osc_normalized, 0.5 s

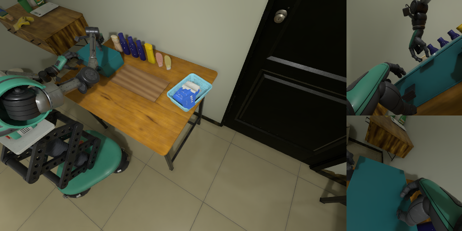R 669 86 830, 7 9 -99, 58 80 12, 30, tips 14 25 124, 24 70 126, 6 69 125, -10 40 66, -21 39 60. L 509 196 791, 79 -7 -61, -61 7 -79, 80, tips 15 1 124, 24 -94 125, 7 -94 125, -10 -40 66, -21 -39 60. Base. Camera 47 -903 1528, 43 30 -86, 47 -88 -7

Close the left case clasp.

[0.007, 0.001, 0.055, 0.000, 0.000, 0.000, 0.36, 0.000, 0.000, 0.000, 0.000, 0.000, 0.000, 0.000, 0.000, 0.000, 0.000, 0.000, 0.000, 0.000, 0.000, 0.000, 0.000, 0.000, 0.000, 0.000, 0.000, 0.000, -0.66, 0.000, 0.000, 0.000, 0.000, 0.000, 0.000, 0.000, 0.000, 0.000, 0.000, 0.000, 0.000, 0.000, 0.000, 0.000, 0.000, 0.000, 0.000]
